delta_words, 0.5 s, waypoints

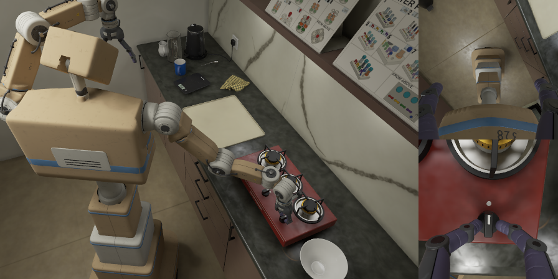R 364 1226 729, 19 98 7, 41 -1 -91, 18, tips 0 -16 146, 0 18 148. L -368 736 1183, 0 100 0, 100 0 -8, 126, tips 0 75 146, 0 -74 147. Base. Camera 1333, 2 72 70, 100 -3 0

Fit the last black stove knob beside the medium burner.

R left 3 down 17 away 1 close 15t500538474i500446455 L left 3 tipaway 0 B500500500
